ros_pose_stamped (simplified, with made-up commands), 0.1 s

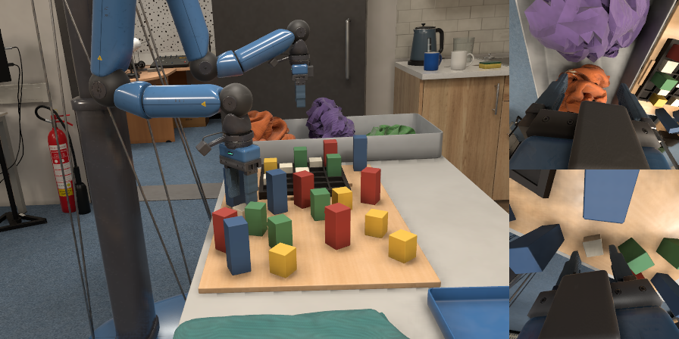R 288 -276 73, 0 0 -100, 67 -74 0, 55. L 454 282 185, 0 0 -100, 0 -100 0, 94. Base. Camera 382 -1309 480, -6 95 -32, 100 4 -6
right_pose: {position: {x: 0.2879, y: -0.2756, z: 0.0731}, orientation: {x: -0.933, y: -0.360, z: -0.001, w: 0.001}}
right_gripper: {position: 0.0547}
left_pose: {position: {x: 0.4539, y: 0.2815, z: 0.1851}, orientation: {x: -1.000, y: 0.000, z: 0.000, w: 0.000}}
left_gripper: {position: 0.0940}
base: {forward: 0.0000, left: 0.0000, turn_left: 0.000}

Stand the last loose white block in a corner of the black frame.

right_pose: {position: {x: 0.2875, y: -0.2754, z: 0.0684}, orientation: {x: -0.933, y: -0.360, z: 0.000, w: 0.000}}
left_pose: {position: {x: 0.4540, y: 0.2817, z: 0.1852}, orientation: {x: -1.000, y: 0.000, z: 0.000, w: 0.000}}
base: {forward: 0.0000, left: -0.0001, turn_left: 0.000}
